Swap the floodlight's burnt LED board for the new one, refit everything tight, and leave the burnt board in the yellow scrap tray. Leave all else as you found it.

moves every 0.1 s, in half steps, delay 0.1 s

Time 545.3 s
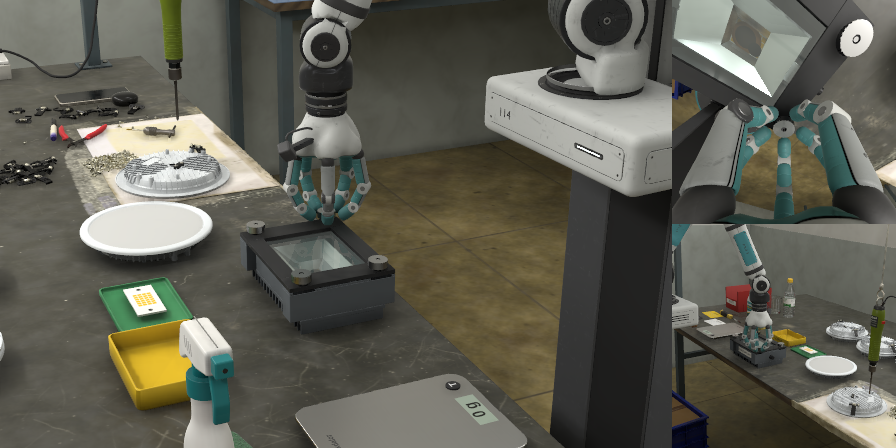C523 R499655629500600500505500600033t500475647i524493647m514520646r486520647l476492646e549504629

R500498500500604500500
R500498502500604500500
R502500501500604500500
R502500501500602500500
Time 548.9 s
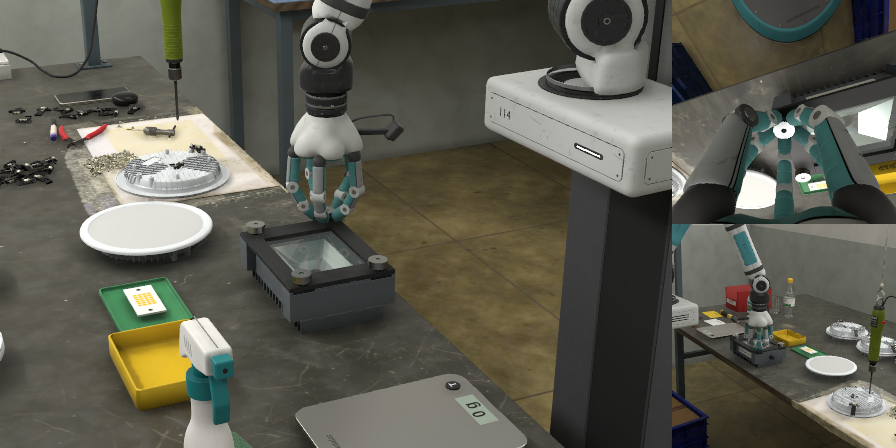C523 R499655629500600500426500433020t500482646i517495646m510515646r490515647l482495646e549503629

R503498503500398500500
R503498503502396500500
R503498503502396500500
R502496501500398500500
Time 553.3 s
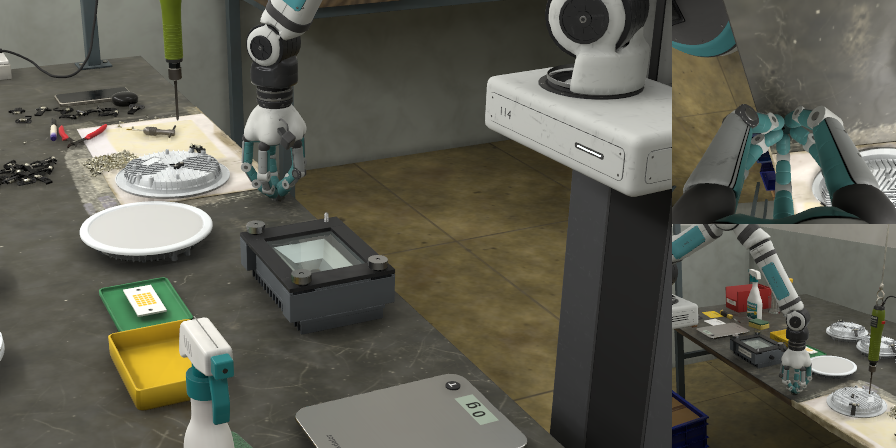C523 R477671693500600500422500563014t500486643i515495645m510512644r490512644l491497641e530527664

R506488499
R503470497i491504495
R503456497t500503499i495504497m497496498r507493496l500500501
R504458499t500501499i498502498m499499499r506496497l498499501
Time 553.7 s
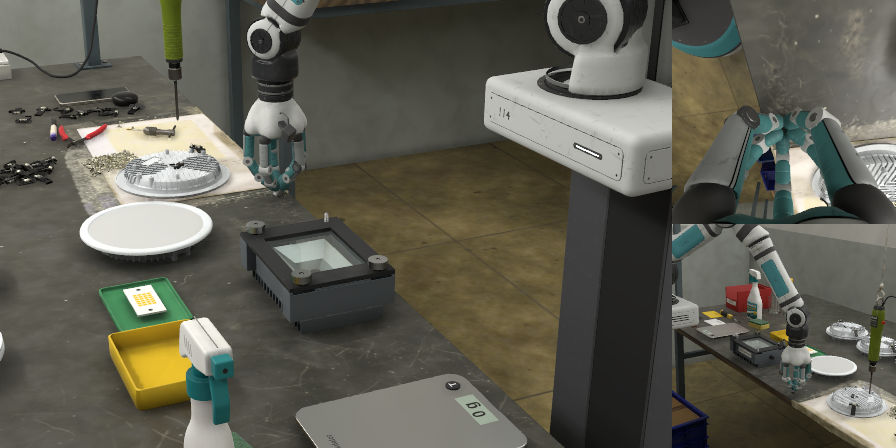C523 R477667693500600500422500563008t500488643i510496643m506508642r492510643l492497641e532525663

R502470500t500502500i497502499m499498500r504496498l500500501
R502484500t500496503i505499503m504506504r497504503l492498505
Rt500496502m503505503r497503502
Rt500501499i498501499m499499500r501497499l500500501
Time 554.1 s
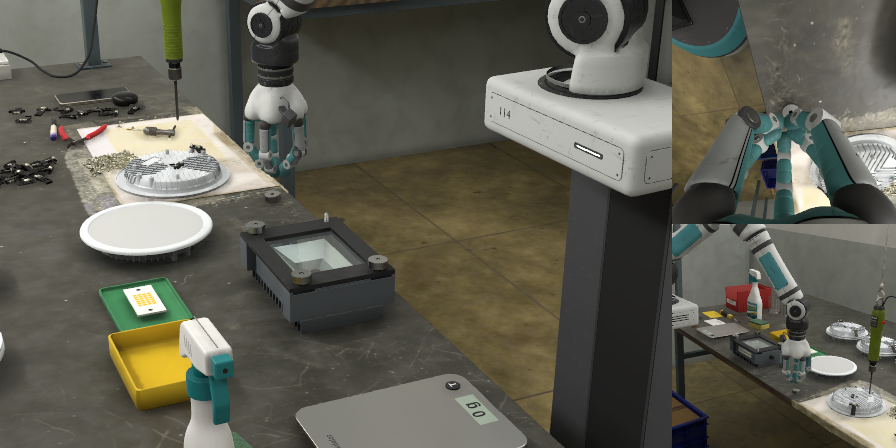C523 R477662693500600500422500563012t500486645i513495645m508511644r492511645l488496644e535522661

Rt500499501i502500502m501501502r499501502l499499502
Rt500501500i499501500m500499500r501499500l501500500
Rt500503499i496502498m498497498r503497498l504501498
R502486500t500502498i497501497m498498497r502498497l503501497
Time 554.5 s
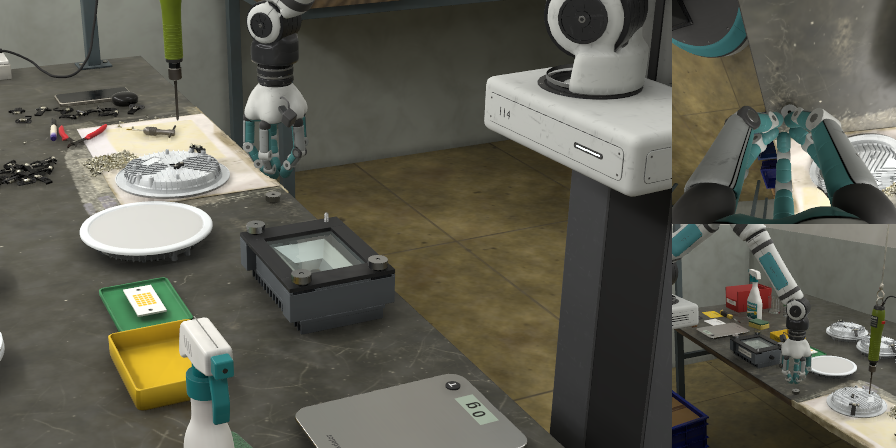C523 R477662693500600500422500563014t500485646i514496646m509512646r491511646l486495646e535522661

R502468500t500496500i504498500m502504500r497504500l496499500
R502450500t500489501i511496502m507509502r493510502l489497502
R503440497t500489502i512496503m507510503r493510503l489497503
R504448491500504500500r495507502
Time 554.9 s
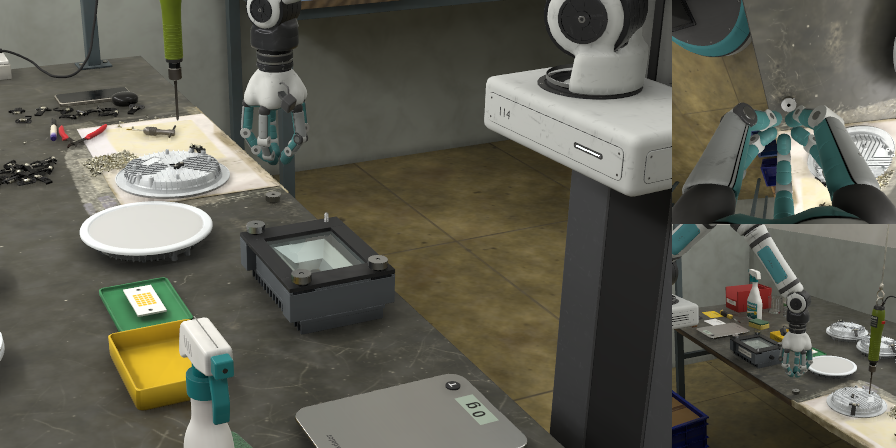C523 R477654693500600500422500563023t500480645i518494645m511516645r489515645l482494645e537518660

R505466478500510500500m502503501
R505482462500518500500
R507488443500526500500
R510490423500532500500
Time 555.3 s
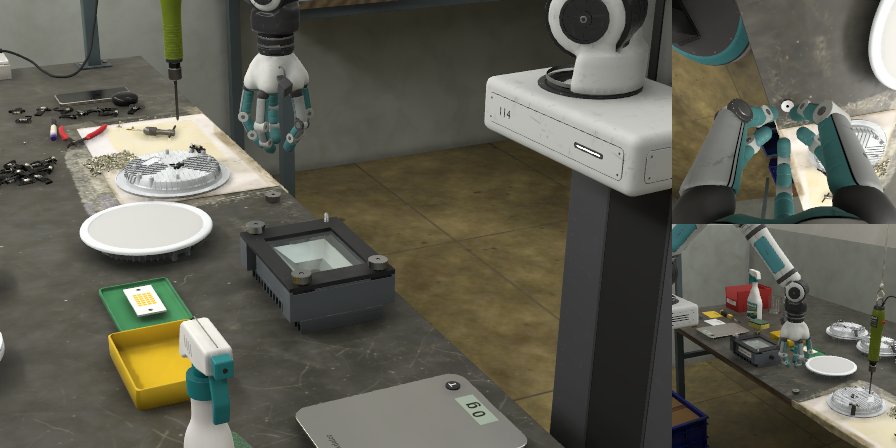C523 R478648687500600500429500570034t500475646i524492647m514520646r485520647l477493647e541513656

R513492408500538500500
R513494400500540500500
R512496398498542500500
R513496400498542500500
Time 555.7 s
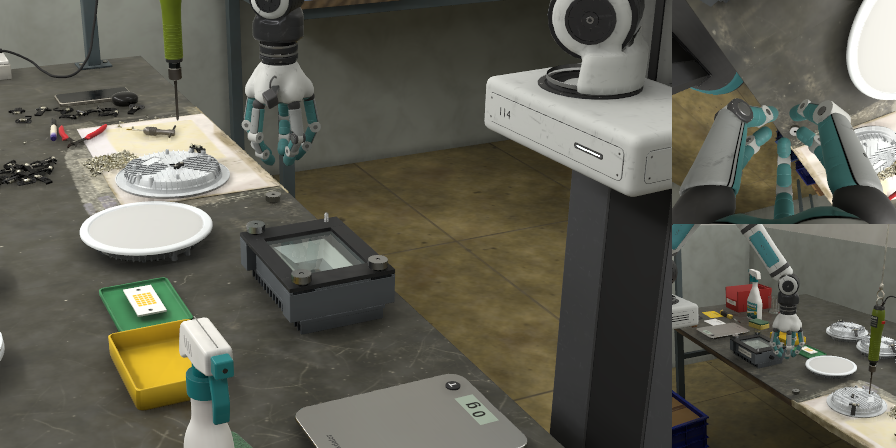C523 R480647667500600500452500588034t500475646i524492647m514520646r485520647l477493647e544508646

R515496400498542500500
R512496398500542500500
R512496398500542498500
R515496400498542499500
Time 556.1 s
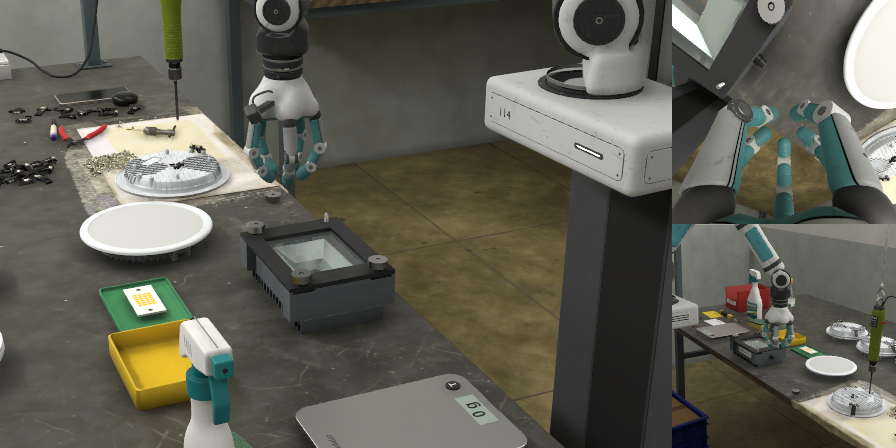C523 R483646644500600501482499598034t500475646i524492647m514520646r485520647l477493647e547505637

R513494402498542500500
R513494400498542500500
R513496400498542500500
R513498400498542500500
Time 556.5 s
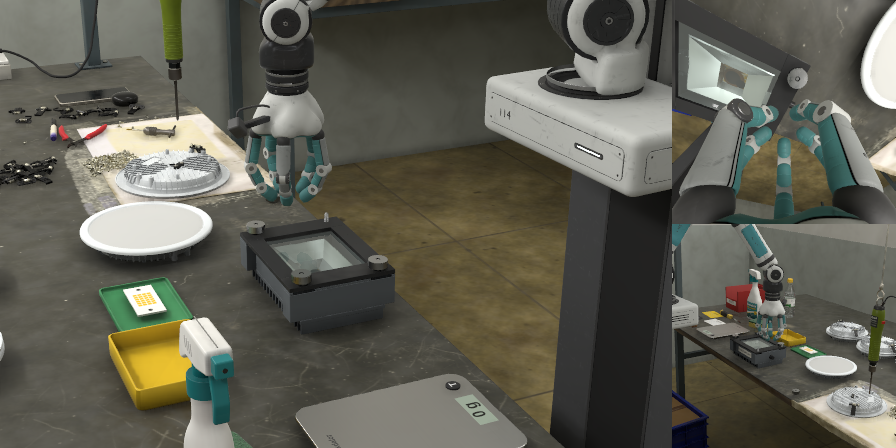C523 R485645625500600500510500600034t500475646i524492647m514520646r485520647l477493647e549504628

R513496400498544500500
R513496402498542500500
R514496404500540500500
R512496413500538500500
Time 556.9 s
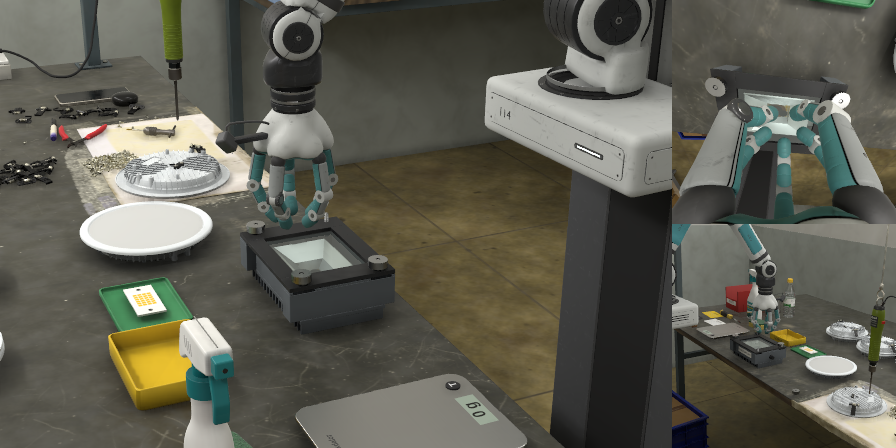C523 R488645600500600500544500590034t500475646i524492647m514520646r485520647l477493647e551503619

R510496421498534500500
R509496434498530500500
R507496445498524500500
R506496457498518499500
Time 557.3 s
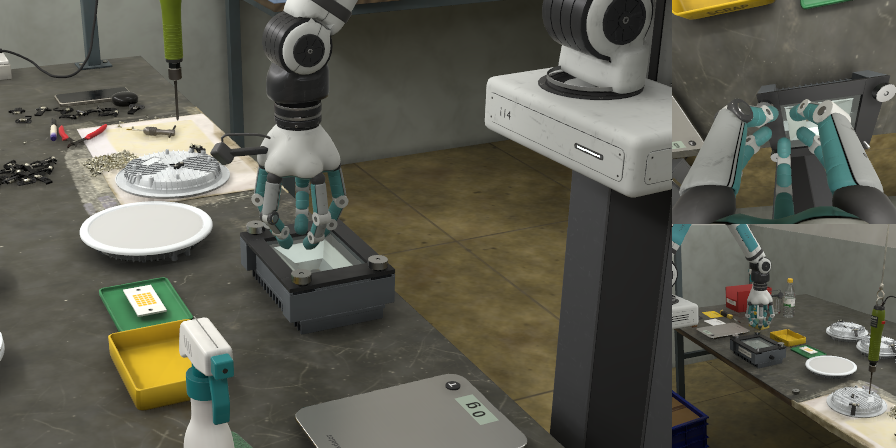C523 R490644583500600501565500576034t500475646i524492647m514520646r485520647l477493647e551505611

R505498470498514499500
R503498485498508500500
R501498496
R502498501500500500500
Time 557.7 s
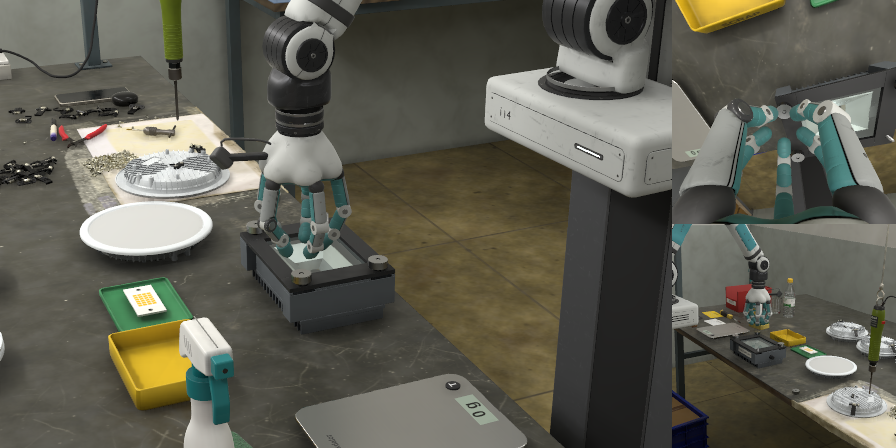C523 R491644577500600500571500570034t500475646i524492647m514520646r485520647l477493647e551505609

hold
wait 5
R500502502
R499520502
R499538504500502500500
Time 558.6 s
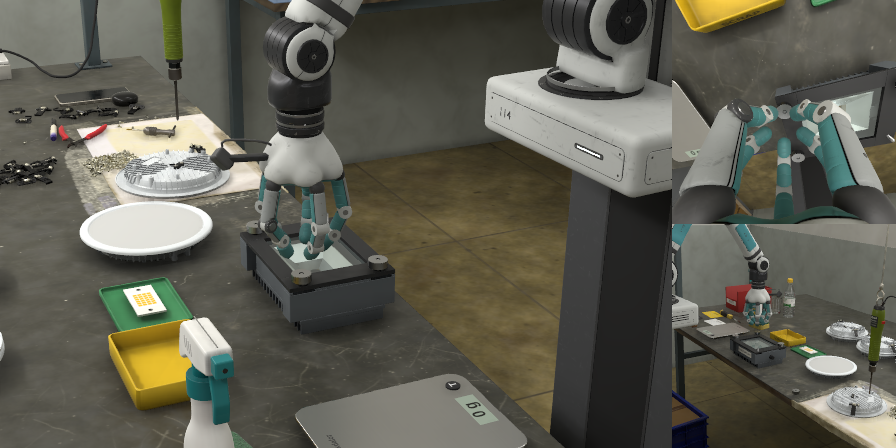C523 R491645577500600500571500570034t500475646i524492647m514520646r485520647l477493647e551505608

R499544504
R500538502
R500528502
R502520501
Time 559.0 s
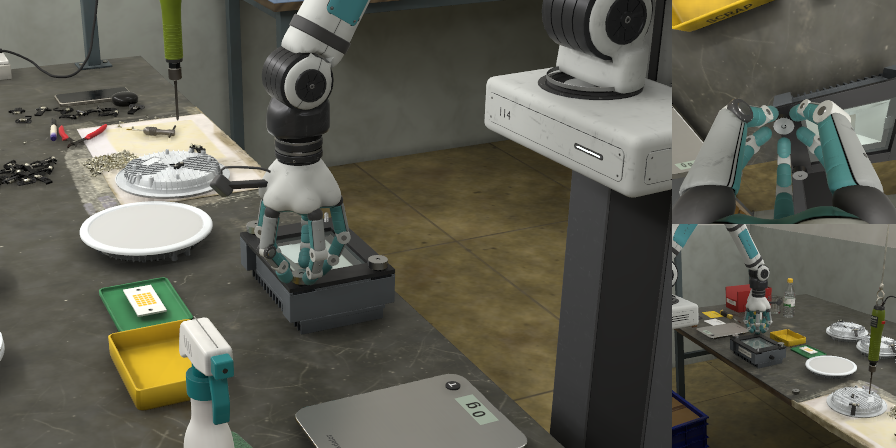C523 R491653577500600500572500570034t500475646i524492647m514520646r485520647l477493647e545509606

R500510502
hold
hold
R500500502t500503500i497501500m498498500r502497500l504501500
R502498501500498500500t500505500i496501500m497496500r503496500l505501500
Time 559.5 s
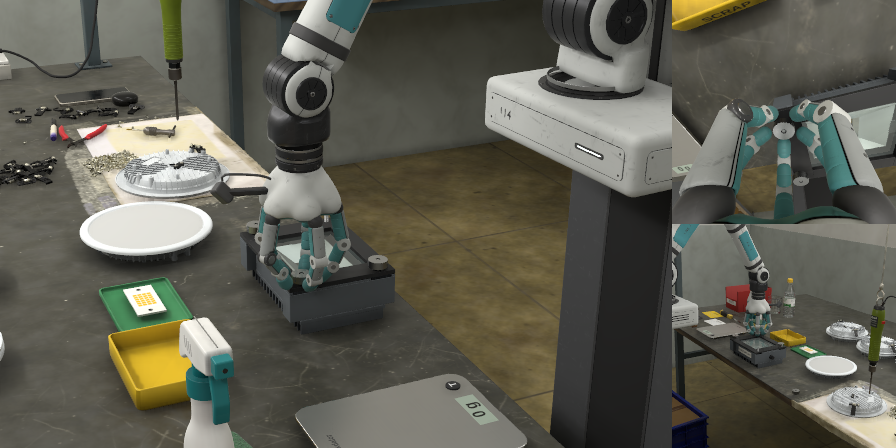C523 R491656577500600500572500570034t500475646i524492646m514520646r485520646l477493647e544511605

Ri495501500l505502500
R501498504498494500500t500505500i495501500m497496500r503496500l506502500
R501498504498478500500t500499500i495502500m497496500r503496500
R503498503500458500500t500503499i498501499m499497499r502498499l504501498
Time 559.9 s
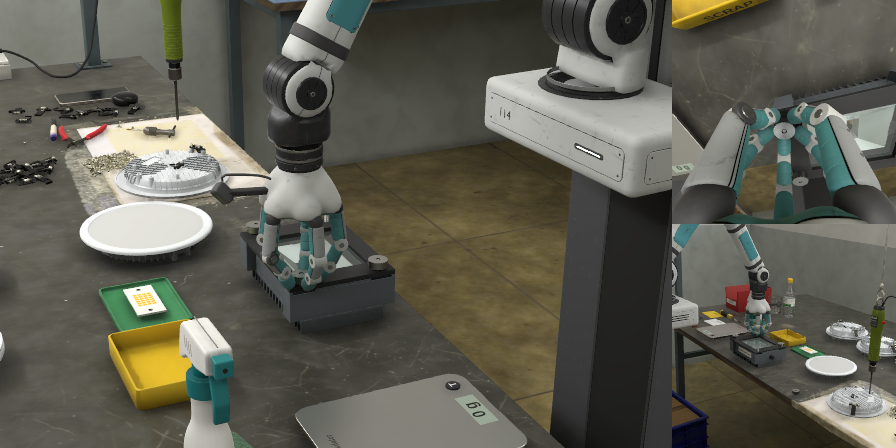C523 R491656577500600500570500571026t500479647i519494647m512517647r488517647l481494647e544511605

R500498502500432500500t500505497i493502496m496494496r505494496l509503495
R500498502500410500500t500507496i491503494m495492494r506493494l510504493
R500498502500400500500t500506497i491502495
R500498502500396500500t500507497i489502495m495492495r507493495l511505494
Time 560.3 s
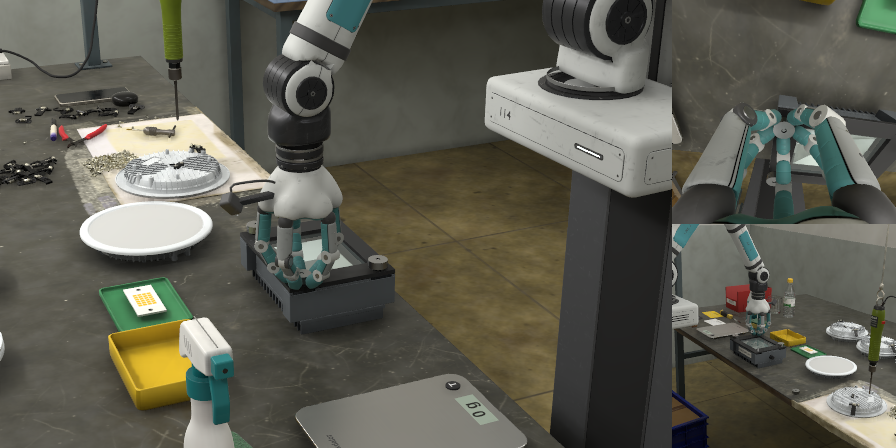C523 R491656577500600500529500596021t500481646i518495646m510515646r489514646l483493647e544511605

R500496502500396500500t500505497i490500495l509507494
R500496502498398500500r507494495l507509495
R500496502498398500500t500506497i489501494m494491494r508492494l509509494
R500496502500396502500t500507497i488502494m493490494r508491494l511508494
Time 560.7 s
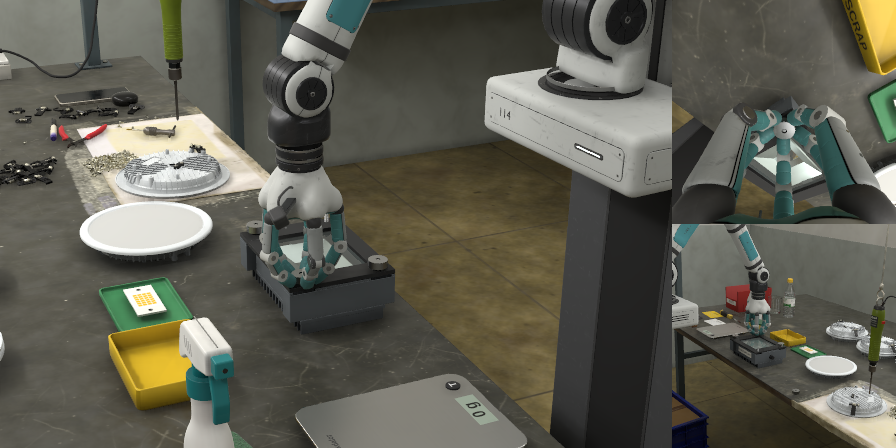C523 R491656577500600500453500588021t500481645i518495646m511515646r489515646l484493646e544511605

R500496502500396502500i487502493l511508493
R500496502500398500500
R500496502500398500500r508490493
R500496502500398500500m493490493
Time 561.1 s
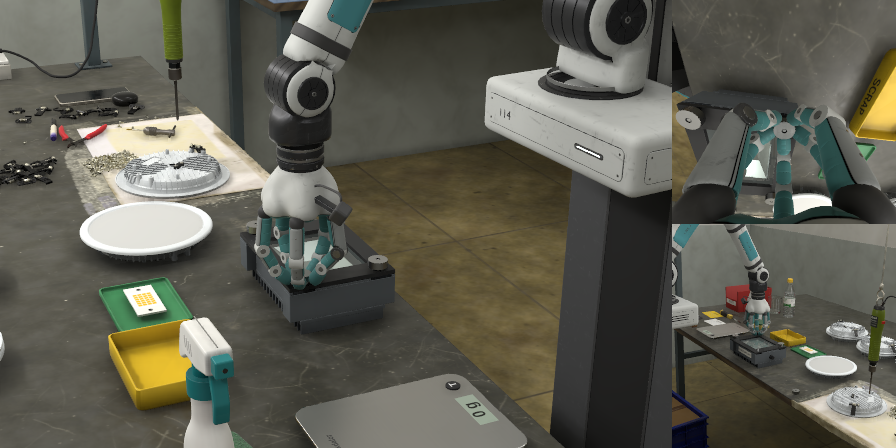C523 R491656577500600500404500529021t500482646i518495646m511515646r489515646l484493646e544511605

R500496502500396500500
R500496502500396500500
R500496502500398500500
R500496502500398500500
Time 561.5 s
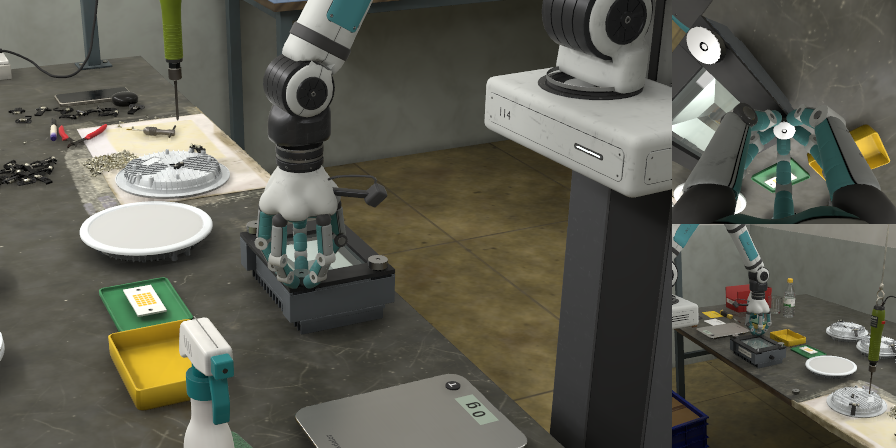C523 R491656577500600500412500453021t500482646i518495646m511515646r489514646l484493646e544511605

R500496502500398500500r508491494l510509494
R500496502500398500500
R500496502500396500500
R502496501498396500500
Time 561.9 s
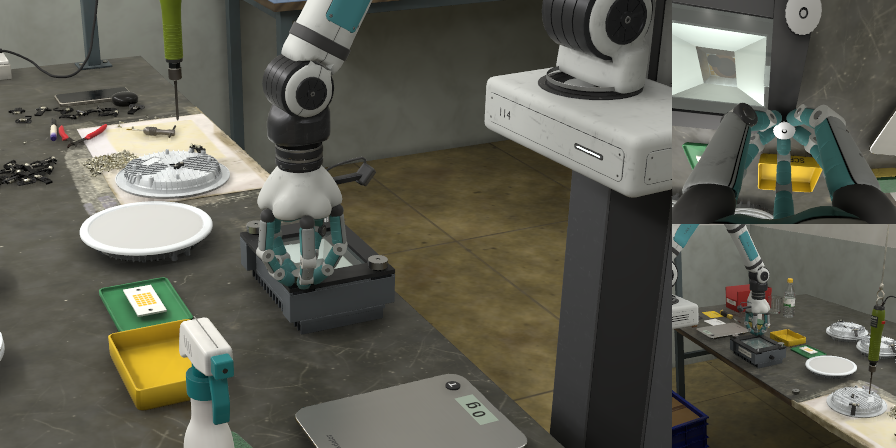C523 R491656577500600500469500405021t500482646i518495646m511515646r489515646l483494646e544511605

R502496501498398500500
R500496502500398500500
R500496502500396500500
R502496501500396500500t500507496m491490493r508490493
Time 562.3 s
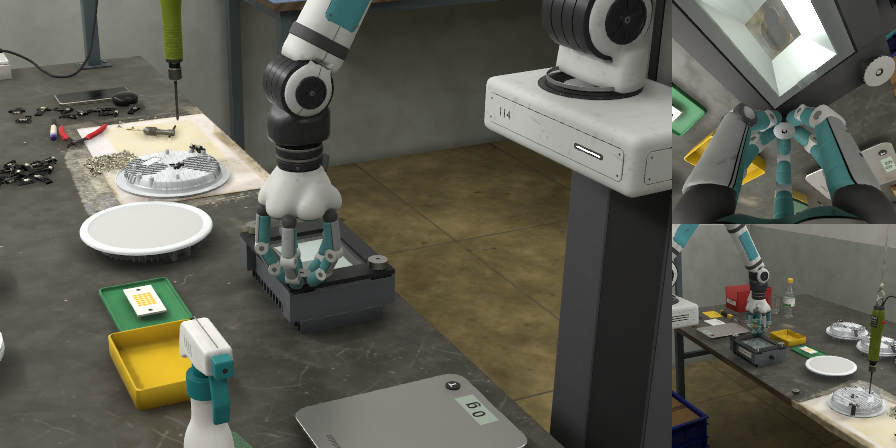C523 R491656577500600500545500411021t500482646i518495646m511515646r489515646l483495646e544511605

R502494501500398502500
R501496504500398500500
R501496504500398500500
R500494502498428500500
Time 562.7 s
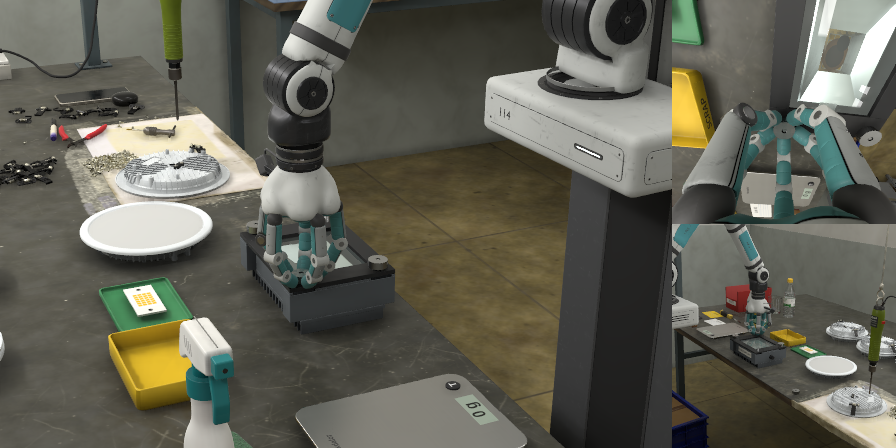C523 R491656577500600500595500469021t500482645i518495646m510516646r489515646l483495646e544511605

R502496501498470500500
R501496504500494500500t500506497i490502494m493492494r508491494l509506494
Rt500504498i492501496m494494496r506493495l507505496
hold
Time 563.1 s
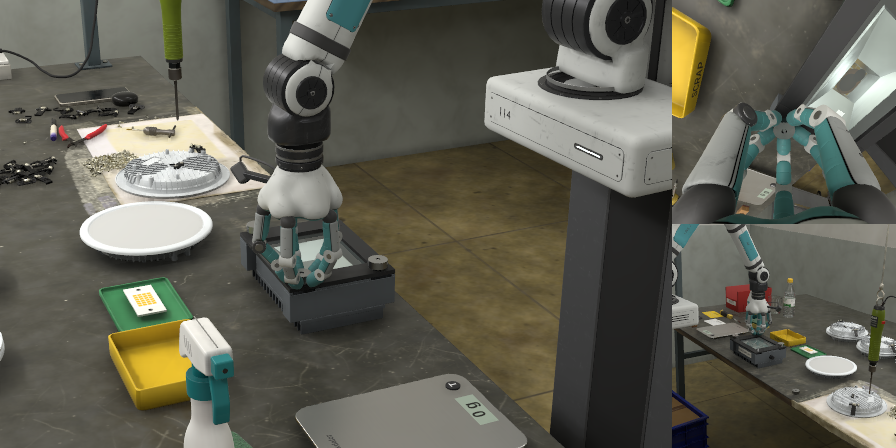C523 R491656577500600500600500501021t500482645i517495645m510516646r489515646l483495646e544510605

Rt500502499i496501498m497497498r503497498l503502498
R500496502500502500500t500501500i499500500m500499500r500499500l501500500
R500496502500510500500t500499500i501500500m501500500r500501500l499500500
R500496502500522500500m500501500
R500496502500550500500t500499499i501500499m500501499r500500499
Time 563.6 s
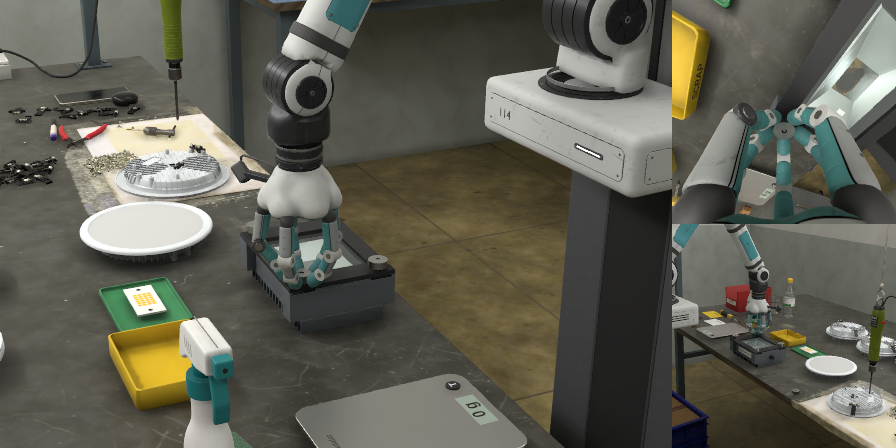C523 R491655577500600500600500497024t500481646i519495646m511517646r488516646l482494647e544510605

R500498502500582500500t500498499i502499499m501502499r499501499l499500499
R500498502500598500500t500497500i503499500m502503500r498502500l497499500
R500498502500604500500t500498500m501502500r497502500l497499500
R502498501500604500500m501501500r498502500l497498500
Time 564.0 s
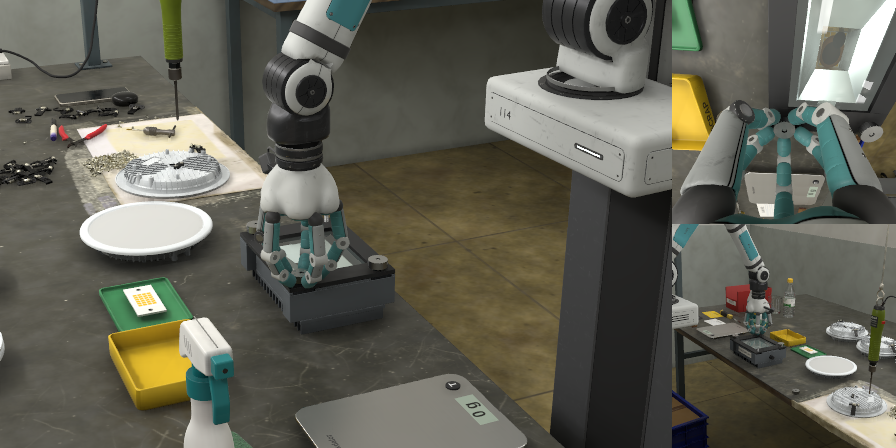C523 R491655577500600500589500454027t500479645i520494645m512518645r488517646l481494646e544510605

R502500501500604500500t500498501i502499501m501501501l497499500
R500500502500604500500r500501501l498499500
R500498502500604500500t500498501i502499501m501501501r500501501
R501498504500604500500m501500500
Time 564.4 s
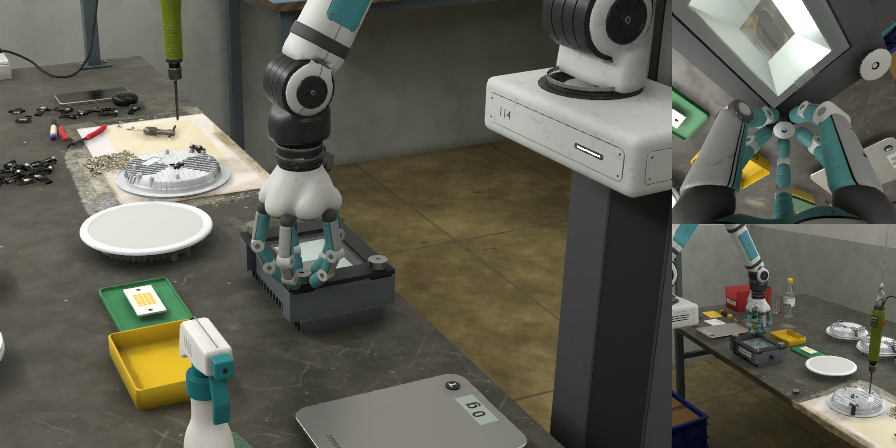C523 R491655577500600500521500402032t500476646i523493646m514520646r485519646l477493646e544510605

R501498504500604500500i501499500
R500498502498604500500
R500498502498604500500
R502498501500604500500
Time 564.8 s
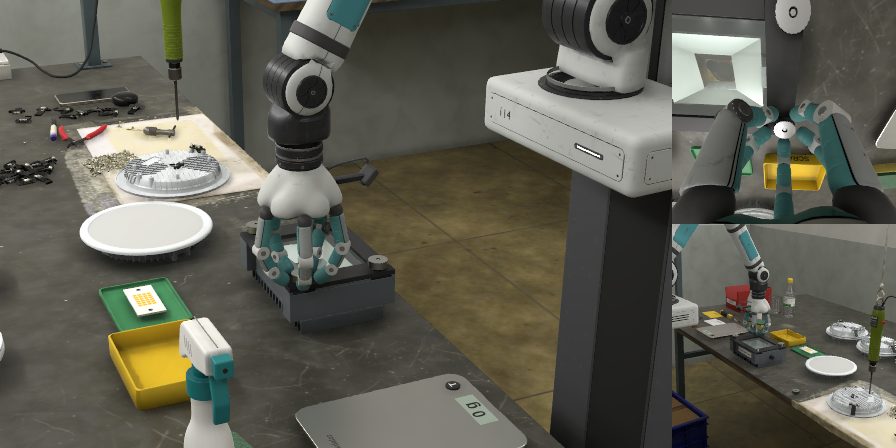C523 R491655577500600500445500416033t500475646i524492646m514520646r485520647l476493647e544510605

R502498501500604498500
R500498502500604498500
R500498502500604500500
R500498502500604500500
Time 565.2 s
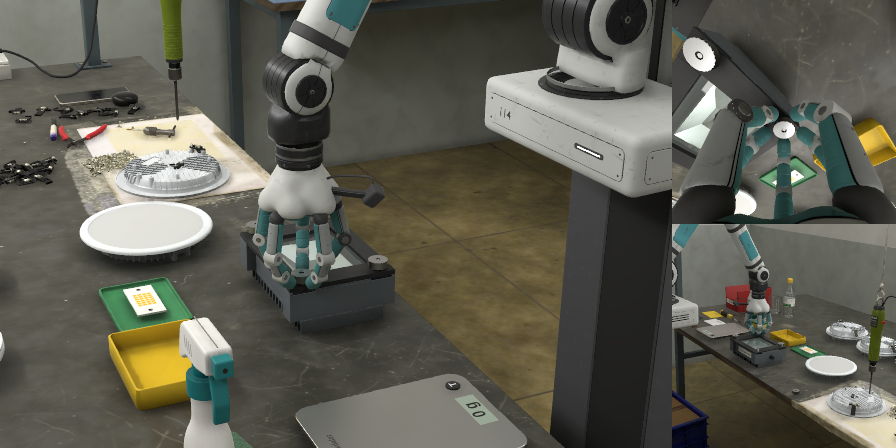C523 R491655577500600500404500471033t500475646i524492646m515520646r485520647l476493647e544510605

R500498502500604500500
R500498502500604500500
R500498502500604500500
R500498502500604500500
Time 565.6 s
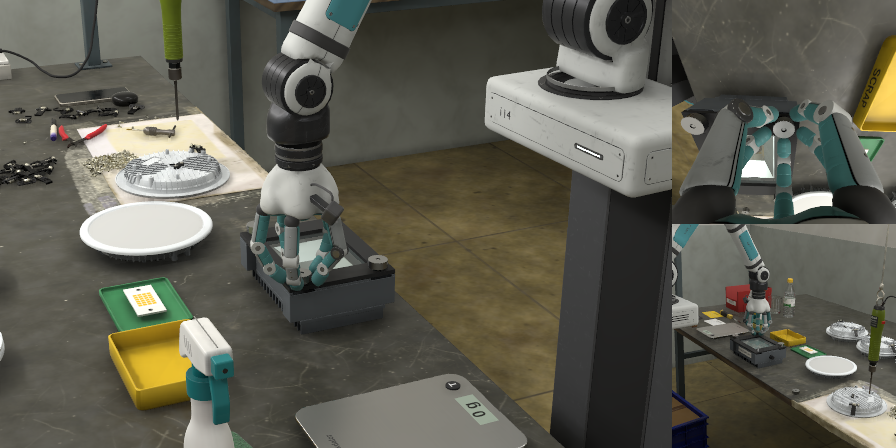C523 R491655577500600500417500556033t500475646i524492646m515520646r485520647l476493647e544510605

R500500502500604500500
R500500502500604500500
R500498502500604502500
R500498502500604502500
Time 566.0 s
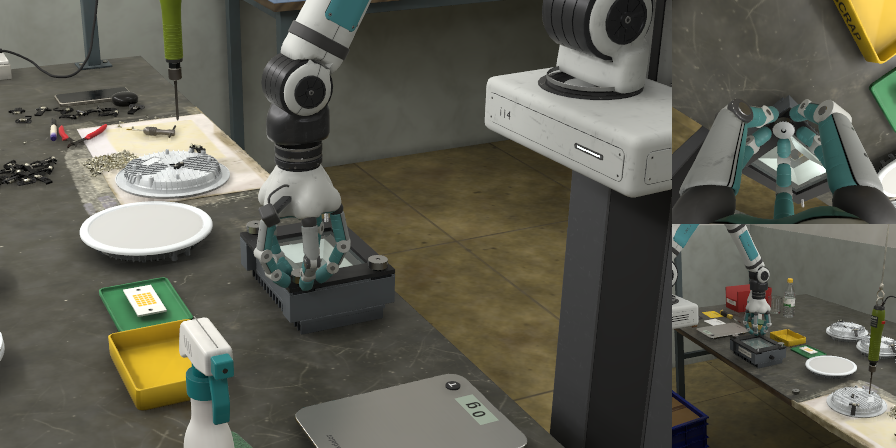C523 R491655577501600500482500598033t500475646i524492646m515520646r485520647l476493647e544511605

R502498501500604500500
R503498503500604500500
R501498504500584500500
R500498502498544500500
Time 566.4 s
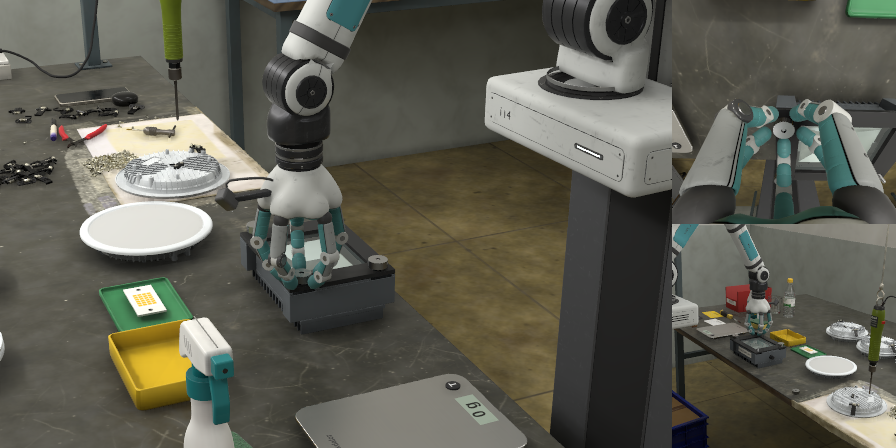C523 R491655577500600500557500582033t500475646i524492646m515520646r485520647l476493647e544510605

hold
hold
Rt500501500i499500500m499499500r501499500l501500500
R500498502500498500500t500504500i496501500m497496500r503496500l505501500
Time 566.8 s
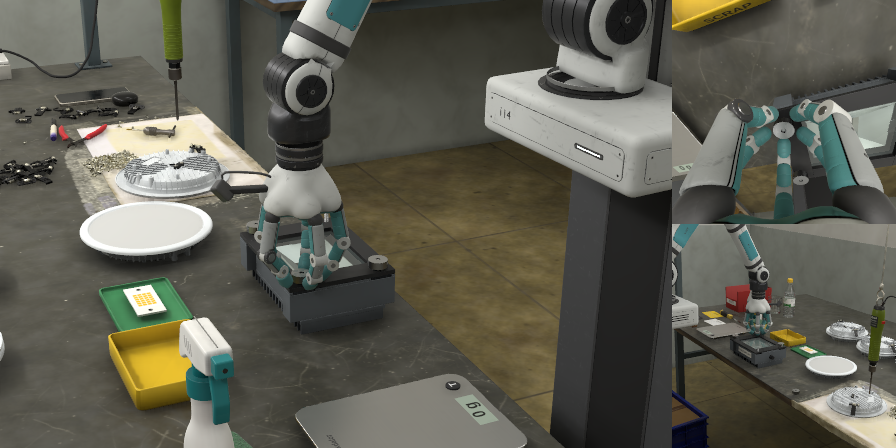C523 R491655577500600499572501570033t500475646i524492646m515520646r485520647l476493647e544510605

hold
R500498502500494500500t500504500i496501500m497496500r503496500l505502500
R500498502500478500500t500504500i496502500m497496500r503496500l505502500
R500498502500458500500t500504500i496502500r501499500l501500500
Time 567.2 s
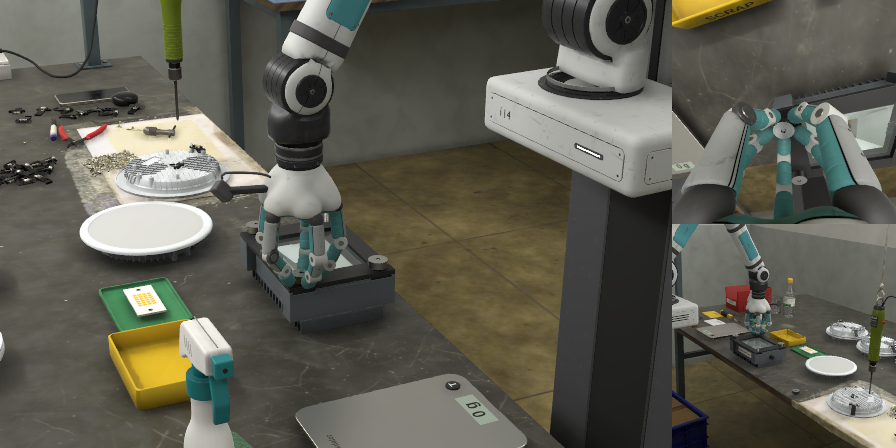C523 R491655577500600500569500573024t500480646i520493646m512516647r488516647l481494647e544510605

R500500502500432500500t500501500i499500500m499498499r502498499l502501499
R500500502500408500500t500503498i495501497m496494496r505494496l507503496
R500498502500398500500t500506497i491502495m494490494r508490494l512505494
R500498502500398500500t500508496i490503494m493489493r509489493l513505493
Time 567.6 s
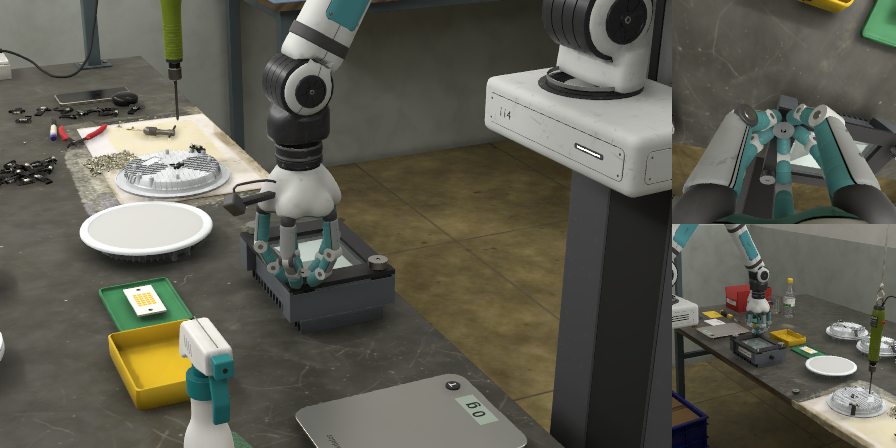C523 R491655577500600500518500598022t500481646i518494646m511516647r488515647l482493647e544510605

R500498502498398500500t500509495i489504494m492488493r509489492l514506492
R500498502498398500500
R500498502500398500500
R500498502500396502500l513505493
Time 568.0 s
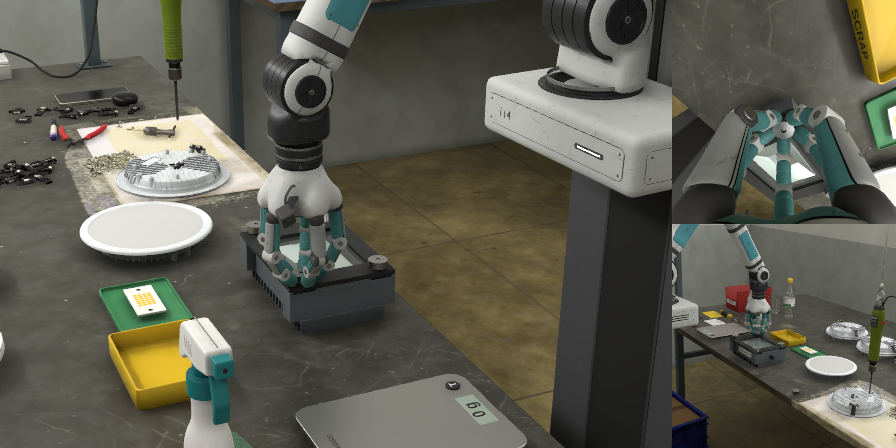C523 R491655577500600500445500583020t500482646i517494646m510515646r489514646l482494646e544510605

R500498502500396500500
R500496502500398500500
R500498502500398500500
R500498502498398500500
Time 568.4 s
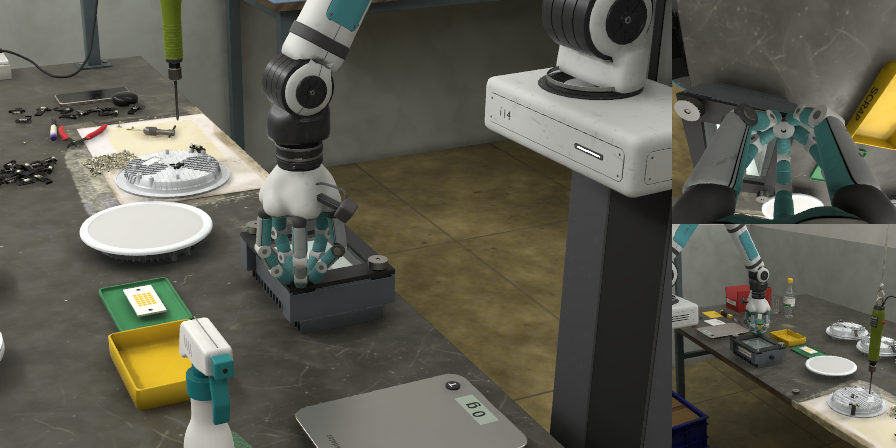C523 R491655577500600500404500529020t500482646i517494646m510515646r489514646l482494646e544510605

R500496502500398500500
R500498502500396500500
R500498502500396500500
R500496502500398500500
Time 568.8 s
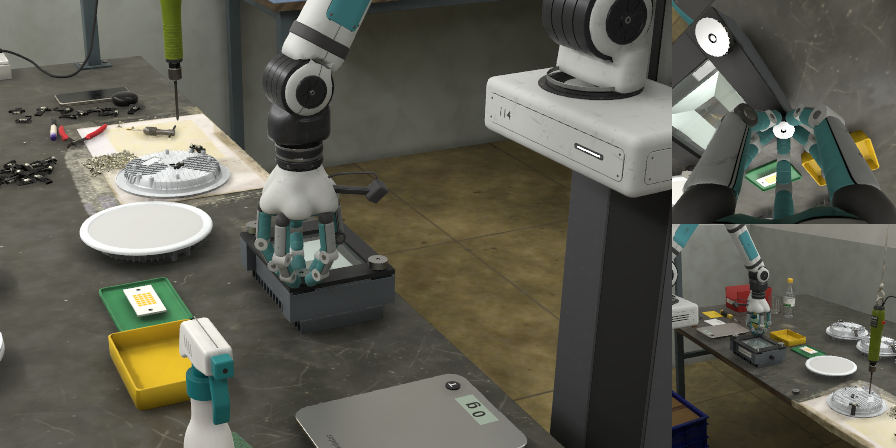C523 R491655577500600500411500454020t500482646i517494646m510515646r489514646l482494646e544510605

R500498502500398500500
R500498502498398500500
R500496502498396500500
R500498502500396502500r508490494l513504493
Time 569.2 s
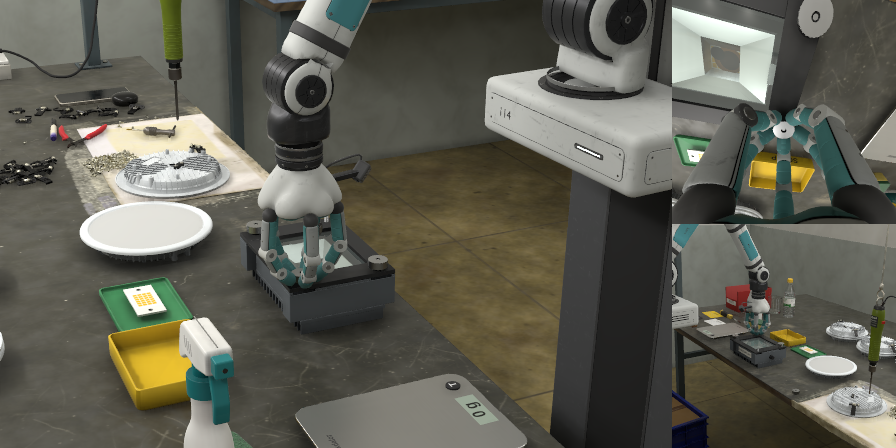C523 R491655577500600499479499402020t500482646i517494646m510515646r489514646l482494646e544510605

R500498502500398502500
R500496502500398500500
R499498502500398500500
R499498502500396500500
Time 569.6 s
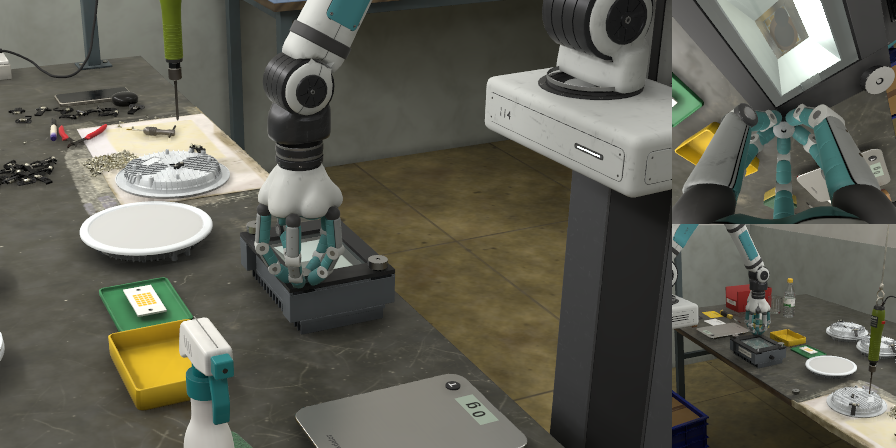C523 R491655577500600500554500416020t500482646i517494646m511515647r489514647l483494646e544510605

R500498502500396500500
R500498502500398500500
R500498502498400500500
R500498502499428502500i490505494m493488492
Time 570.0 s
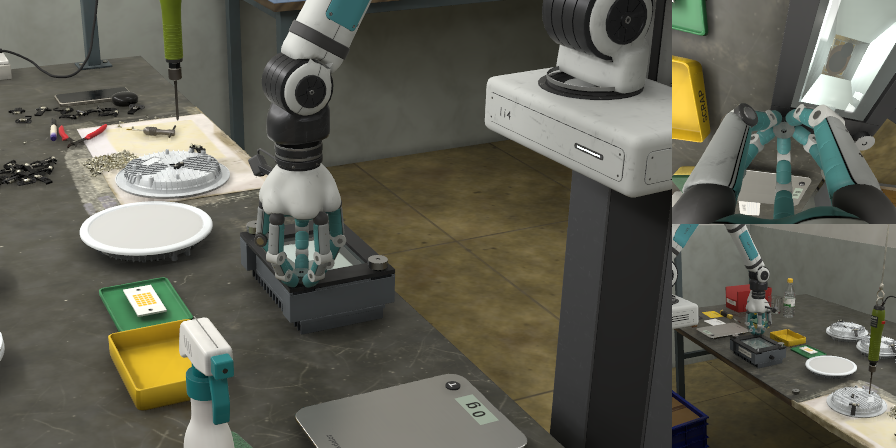C523 R491655577501600500597499478021t500482646i517494646m511515647r489515647l483494646e544510605

R500498502500468502500
hold
Rt500507496i493503496m494490494r506492495l510504495
Rt500505497i495502497m495492495r505493496l508503496
Rt500502499i497501499m498496498r502497498l504501498
R500498502500502500500t500500501i499500500m500499500r500499500l500499500
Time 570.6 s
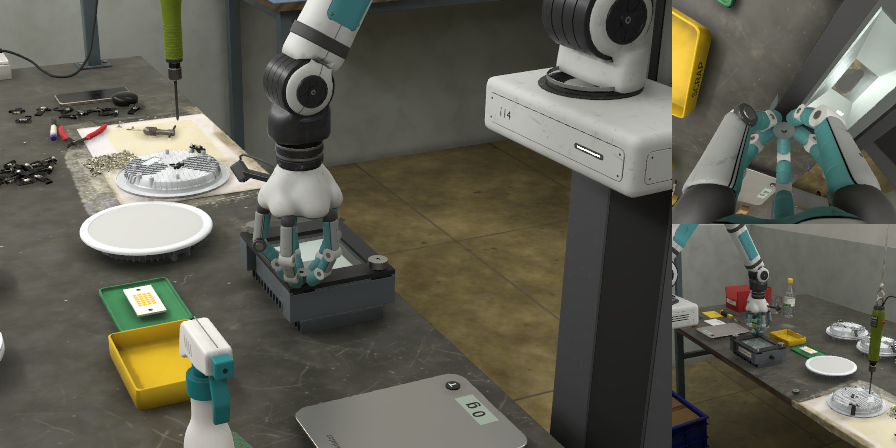C523 R491655577500600500600500501021t500482646i518495646m511515646r489515647l482494646e544510605

R500498502500510500500t500499500i501500500m500501500r500501500
R500498502498522500500l499500500
R500498502498550500500t500499499m500501499r499501499
R500498502500582500500t500498499i502500499m501501499r498501499l498500499
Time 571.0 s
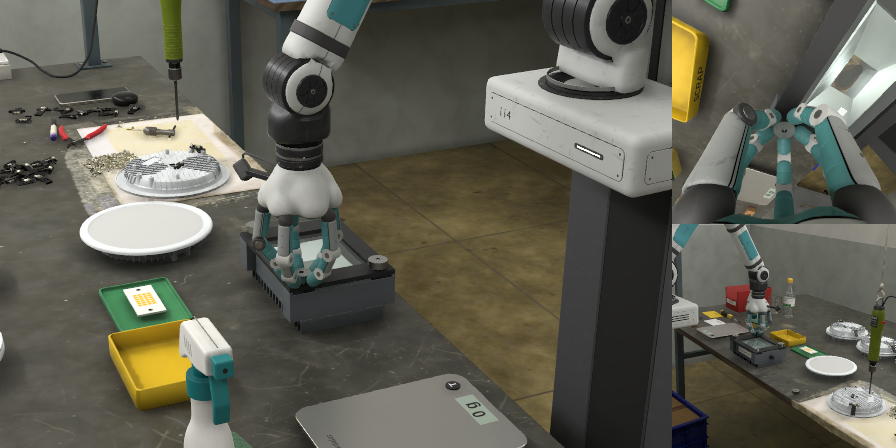C523 R491655577500600500600500492024t500480646i519494646m512517647r489516647l481493647e545510605

R500498502500600500500t500496500i504499499m502503499r497503499l496499499
R500498502500604500500t500497500m502503500l496499500
R500498502500604498500i502499500
R502500501500604498500t500499501i501499501r499502501
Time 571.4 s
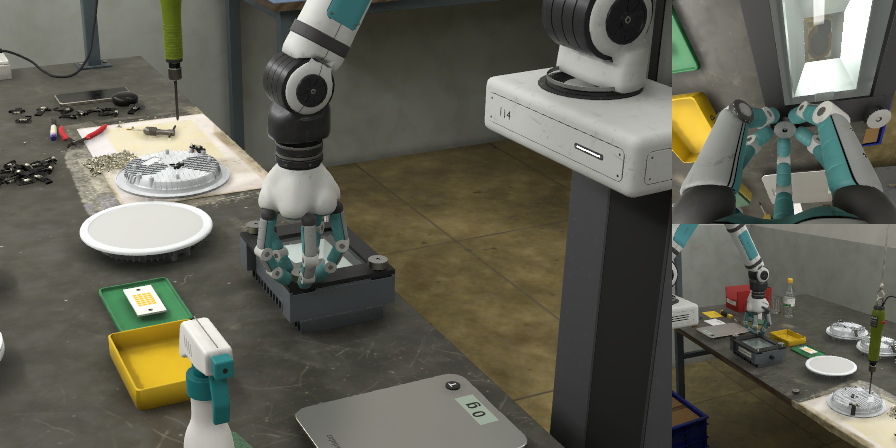C523 R491655577500600500578500438029t500477646i521493645m513518646r487518646l479493646e545510605

R503500503500604500500t500499501
R500498502500604500500i501500501l499500500
R500498502500604500500t500499500
R500498502500604500500
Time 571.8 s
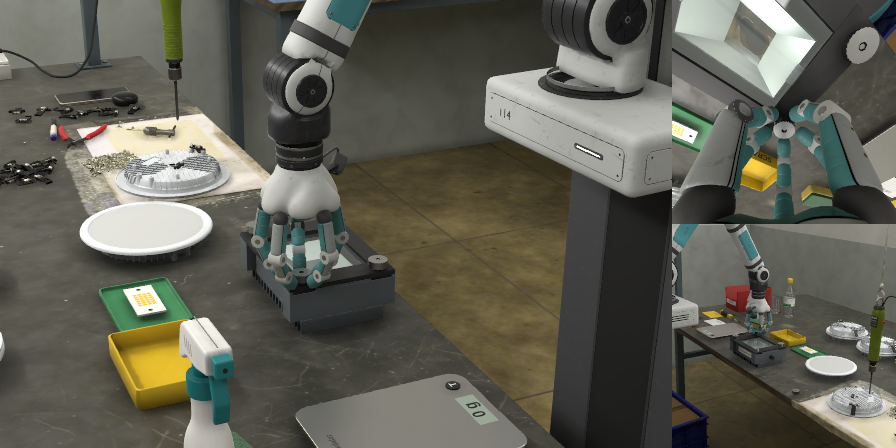C523 R491655577500600500511500401033t500476646i523492646m514520646r485520647l477492646e544510605

R500498502500604500500
R500498502500604500500
R500498502500604500500
R500498502500604500500
